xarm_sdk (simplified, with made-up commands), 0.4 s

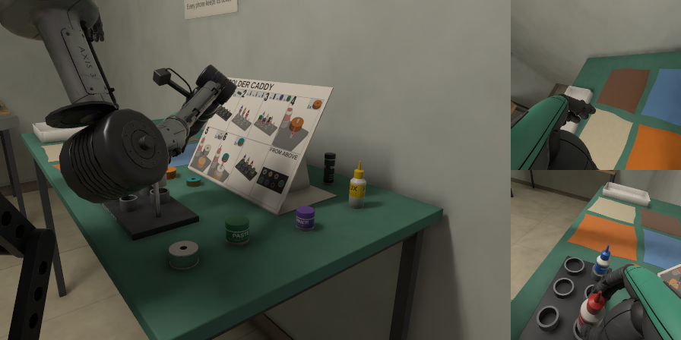R 291 -275 104, -24 35 -91, 83 55 -1, 27, tips 15 25 124, 23 67 125, 7 67 125, -10 43 56, -22 41 51. L 596 -20 379, 1 0 -100, -100 0 -1, 96, tips 15 12 123, 21 -106 124, 4 -106 125, -13 -107 122, -28 -104 102. Base. Camera -471 -507 334, 95 2 -30, 3 -100 0
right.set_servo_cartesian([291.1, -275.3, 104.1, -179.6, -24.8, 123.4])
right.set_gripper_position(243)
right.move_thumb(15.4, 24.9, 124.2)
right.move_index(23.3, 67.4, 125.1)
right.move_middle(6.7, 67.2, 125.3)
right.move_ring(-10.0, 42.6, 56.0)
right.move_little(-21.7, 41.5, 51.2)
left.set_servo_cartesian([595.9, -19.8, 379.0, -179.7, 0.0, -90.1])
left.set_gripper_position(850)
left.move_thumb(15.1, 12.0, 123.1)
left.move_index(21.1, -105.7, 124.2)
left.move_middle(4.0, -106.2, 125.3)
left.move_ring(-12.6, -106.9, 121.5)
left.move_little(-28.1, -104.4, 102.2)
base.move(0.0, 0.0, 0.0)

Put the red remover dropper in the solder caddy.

right.set_servo_cartesian([290.5, -275.9, 100.3, -179.6, -24.8, 123.3])
right.set_gripper_position(109)
right.move_thumb(16.5, 39.0, 120.2)
right.move_index(22.4, 60.8, 123.4)
right.move_middle(6.5, 59.5, 122.5)
right.move_ring(-10.1, 42.9, 55.8)
right.move_little(-21.0, 41.1, 51.4)
left.set_servo_cartesian([596.0, -19.9, 379.0, -179.6, 0.0, -90.0])
base.move(-0.1, -0.1, 0.0)
